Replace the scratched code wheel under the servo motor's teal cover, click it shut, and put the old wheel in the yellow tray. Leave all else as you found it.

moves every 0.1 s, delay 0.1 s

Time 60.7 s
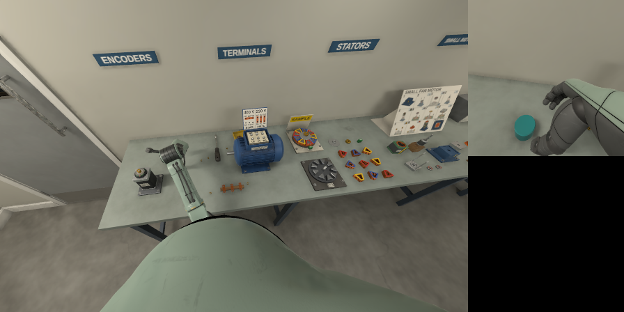C552 R416673388462592511523498597078t519508649i531604650m508605650r487549580e474656281

R497508501499501502500
R499502500
hold
hold
R494502501
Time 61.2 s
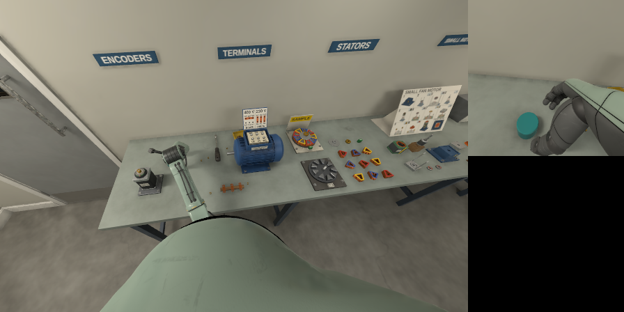C552 R415676388459591510524500597078t519508649i531604650m508605650r487549580e474656282

R488504502
R484510502
R484517502t501502500i500498500m500498500
R487519502t501505500i500495500m500495500
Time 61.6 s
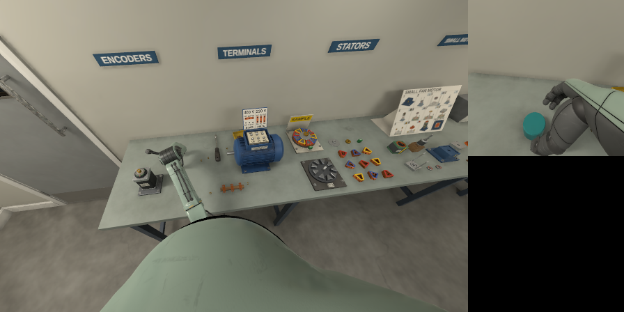C552 R410680389459591510524500597078t519508649i531604650m508605650r487549580e472655283

R491517502
R494514502t500504500i500495500m500495500
R495510501501500501500t500504500i500495500m500495500
R497506500t500504500i500495500m500495500
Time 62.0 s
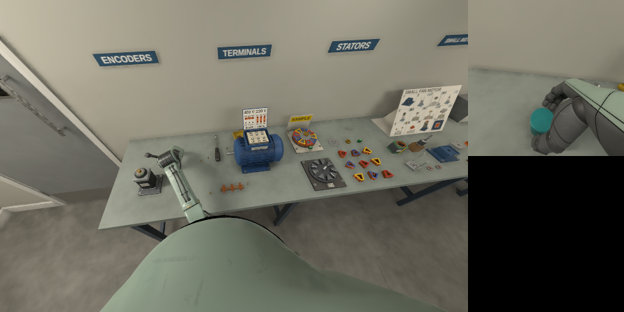C552 R406687390459591510524500597067t520513649i531598650m508599650r487549580e471655283

Rt500504500i500495500m500495500
Rt500504500i500495500m500495500
Rt500504500i500495500m500495500
Rt500504500i500495500m500495500
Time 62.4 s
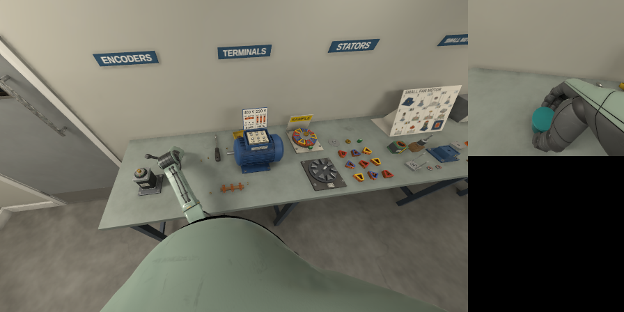C552 R405688390459590510524500597056t520518649i531592650m508592650r487549580e471655282

Rt499499500i500495500m500499500
Rt499500500i500499500
Rt501517498i499493499m500492498r500500498
Rt503535492i498486497m500484495r500500496
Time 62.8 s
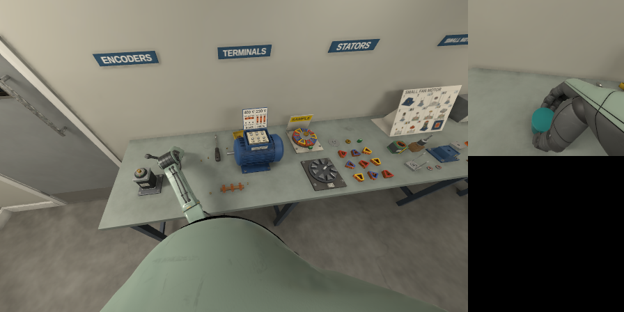C552 R406688390459590510524500597053t519517649i531589650m508591650r487549580e471655282

Rt504545486i498479494m499479492
Rt504543487m499479493r500500496
Rt504544486i497476494m499476492r500500497
R500498500r500500497
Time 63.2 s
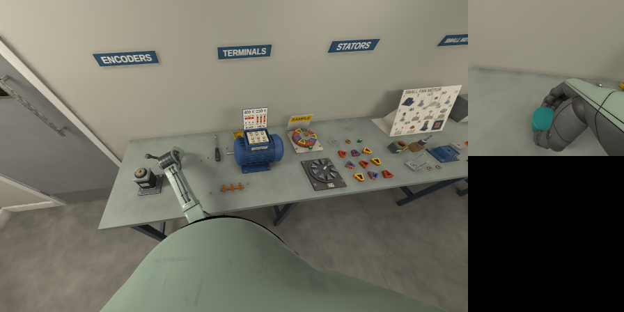C552 R406688390459590510524500597048t520521649i531588650m508590649r487549575e471655282

R500492500r500501497
R500484500500499500500
R499473499500498500500m500477493r500501497
R499462498500497499500
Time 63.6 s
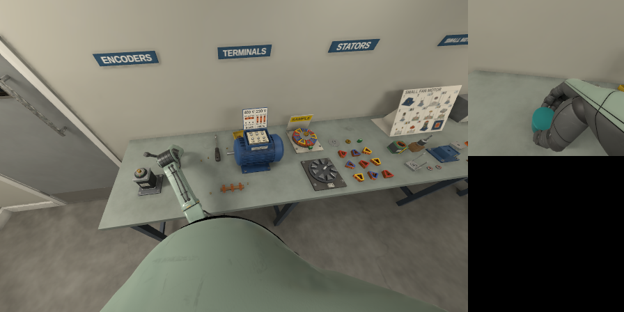C552 R406683390458590510523500597048t520521649i531588650m507589649r487550571e470655283

R497455495500497499500r500501497
R494453490499496500500
R492453486499495500500
R490454483500494500500
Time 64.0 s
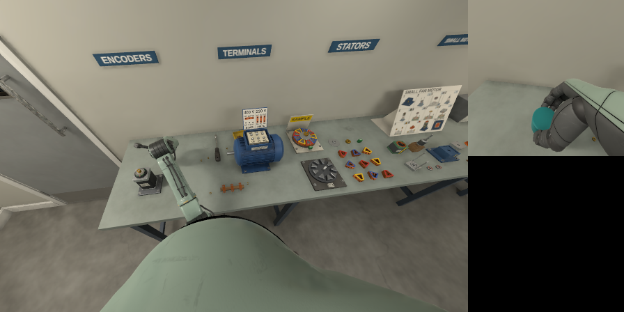C552 R404663387458591508518500598048t520521649i531588650m508589650r486551568e468652286

R488457479500494500500
R485460474499494500500
R482466469499494499500
R480473465499494500500
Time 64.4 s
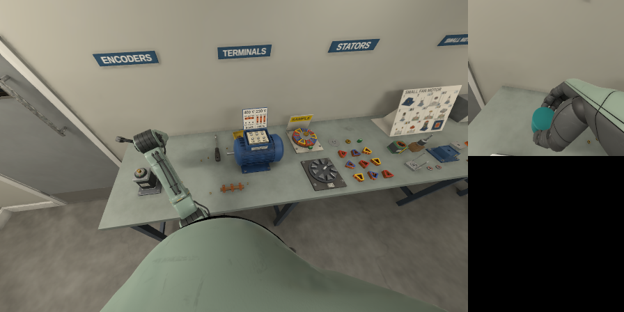C552 R398645377458591504510500600048t520521649i531588650m508589650r486551568e463649289

R479486461499494500500
R478498461500495500500
R481512465500496500500
R485520473499497500500
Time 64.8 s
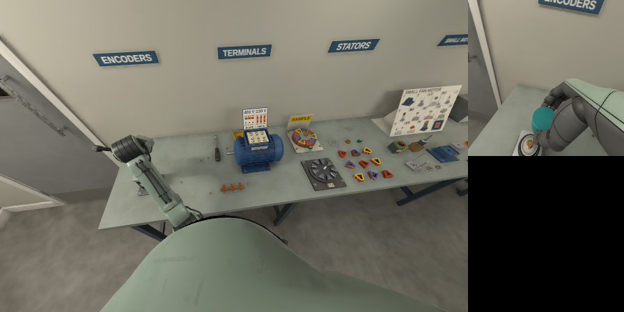C552 R388641361458591502502499600048t520521649i531588650m508589650r486551568e458650285

R491522484499498500500
R497520494
R500518498
R500514499500499501500
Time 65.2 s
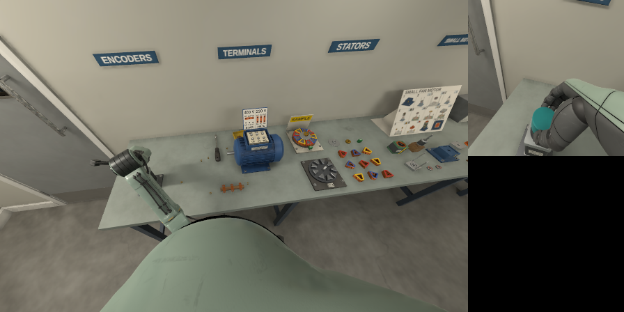C552 R385650354458591500500500600048t520521649i531588650m508589650r486551568e460654278

R500508500
hold
R500500500
hold
hold
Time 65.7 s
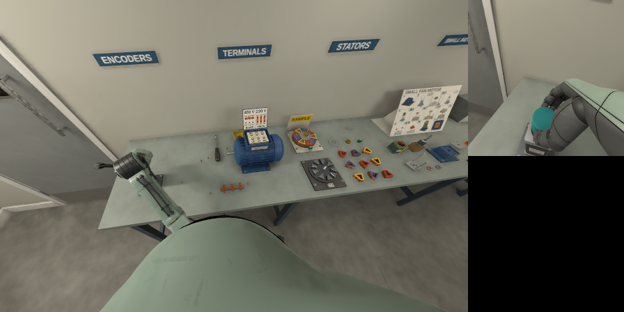C552 R385653354457591500499500600048t520521649i531588650m508589650r486551568e462655276

R500501500
R500503500500500499500
R500504499
R499505499
R500505500
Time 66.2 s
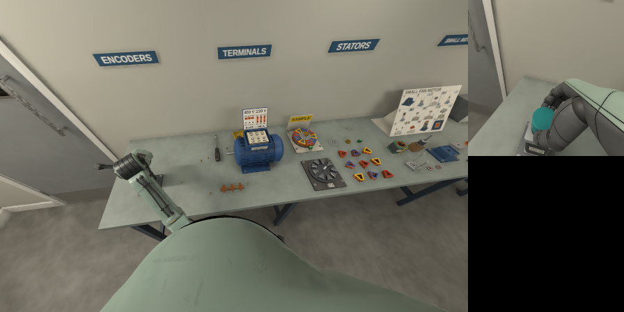C552 R385654354458591500499500600048t520521649i531588650m508589650r486551568e463655276

R500505500
R500506500
R500505500
R500505500
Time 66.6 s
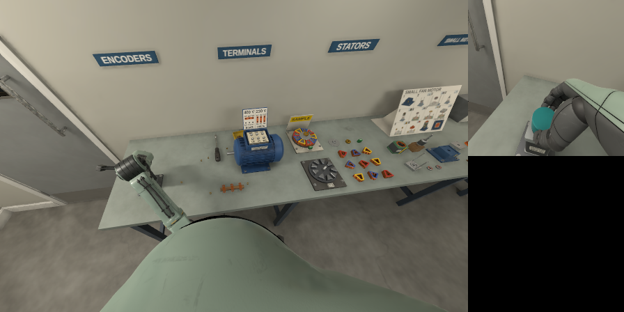C552 R385656354458591500499500600048t520521649i531588650m508589650r486551568e463655275

hold
R500500500
Rt502544486m499477492r500501500
hold
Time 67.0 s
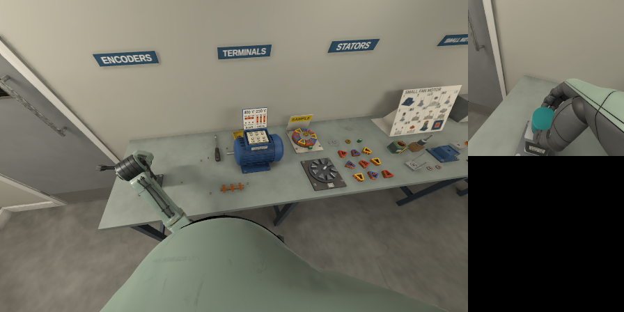C552 R385656354458591500499500600048t520521649i531588650m508589650r486551568e463655275

hold
R500501500
hold
R500502500
R500506500
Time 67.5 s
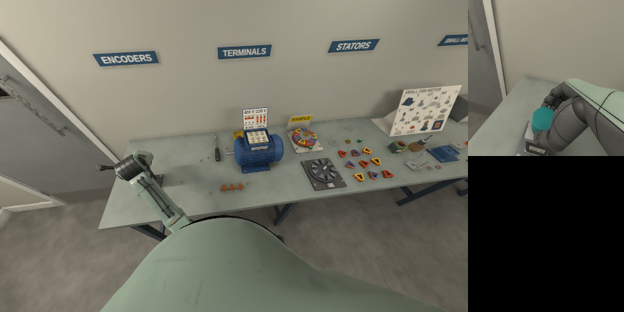C552 R385656354458591500499500600048t520521649i531588650m507589650r486552568e463655275

R500509500
R500513500
R500516500
R500517499t504545486
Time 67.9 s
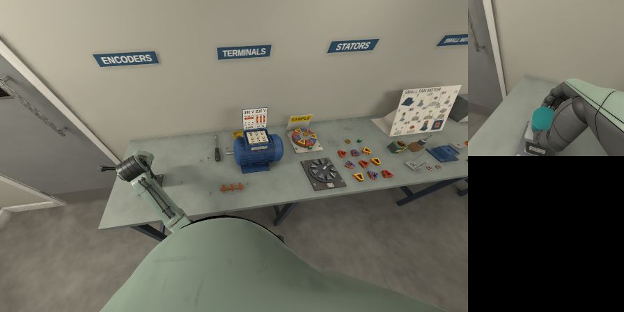C552 R384657355457590501499499600048t520521649i531588650m508589650r486552568e463656275

R499519500
R499519500
R499518499498501498500
hold
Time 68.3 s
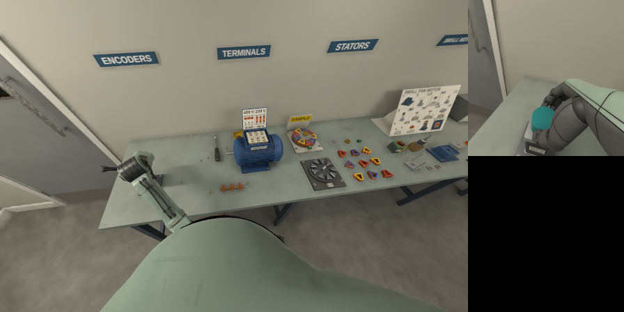C552 R384657355457590501499498600048t522521649i531588650m508588649r486552568e464656275

hold
R499513499
R499507499
R499502499
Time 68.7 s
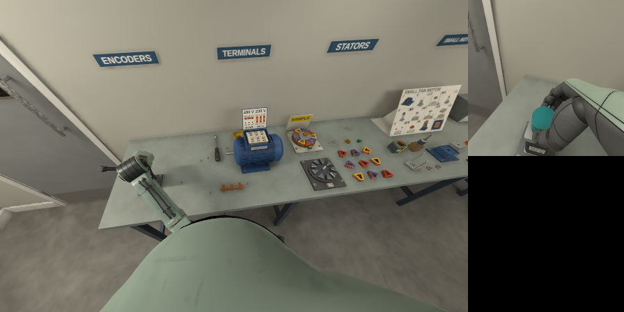C552 R385657355457590501499499600048t522521649i531588650m508589649r486552568e464656275

R499498499
R500496499
R500495499
hold
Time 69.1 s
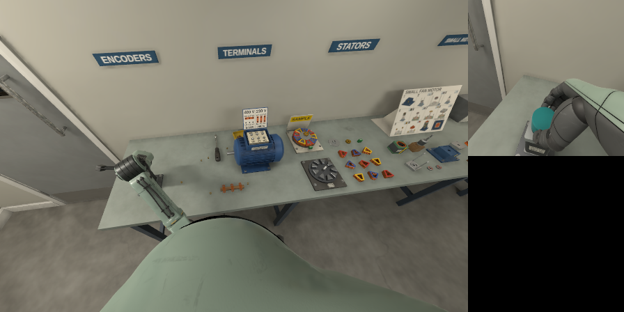C552 R385656354459591500500500600048t521521649i531588650m507589649r486552568e463655275

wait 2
R500497499t502524495i499488498m500488497
R500498499t501500500i500499500m500499500
Rt500499500i500501500m500501500
R500499499
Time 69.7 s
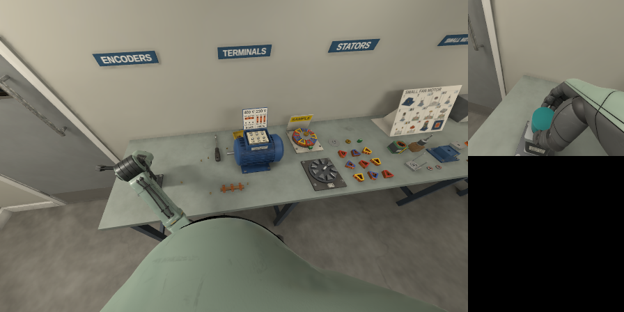C552 R385656354459591500500500600051t521519649i531589650m507590650r486552568e463655275

Rt500500499i499500500
Rt500499500i500500499m500500499
Rt500495500i500504500m500504500r500500501
R500498500i500505500m500505500r500498505
R500493500t499496500i500508500m501508500r500499506
R501486500t499495500i500508500m501509500r500499506
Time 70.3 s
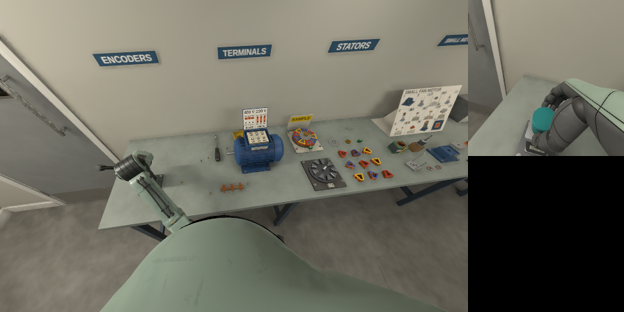C552 R385656354458591500500500600060t521515649i531594650m507595650r487551569e463655275

R501477500t499493500i500509500m501509500r500499506
R501470500t499491500i500509500m500510500r500498505
R505465496i500506500m500506500r500499504
R510464491m500502500
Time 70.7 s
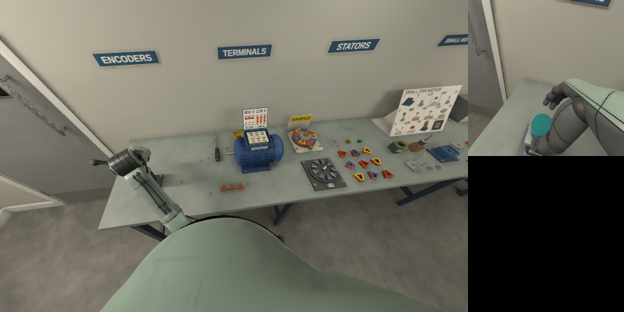C552 R385646354458591500500500600079t519508649i531605650m508606650r487549578e459653279

R517470484t500499500m500499500
R522478479
R526488476
R526496475
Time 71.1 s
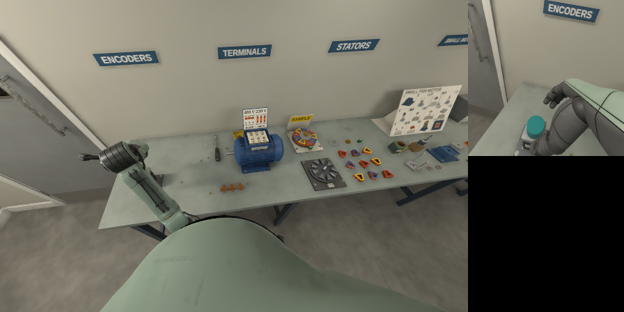C552 R392633348458591500500500600085t519504649i531608650m508608650r487549580e457651281

R520500481
R513502487
R507502494
R502501498
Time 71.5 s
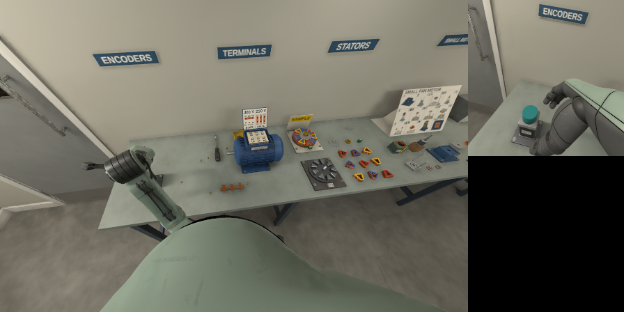C552 R400632339458591500500500600085t519504649i531608650m508608650r487549580e462654277

hold
hold
hold
hold
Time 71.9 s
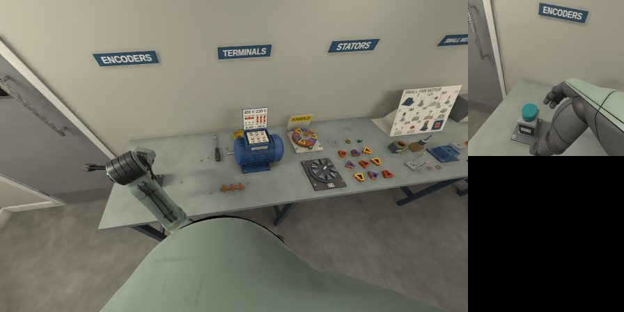C552 R401632338458591500500500600085t519504649i531608650m508608650r487549580e462655276

hold
hold
hold
hold
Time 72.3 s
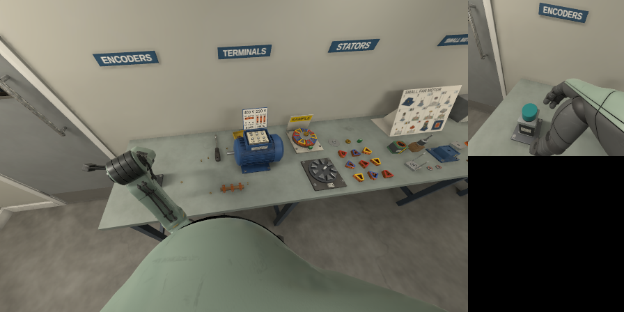C552 R401632338458591500500500600085t519504649i531608650m508608650r487549580e462655276

done
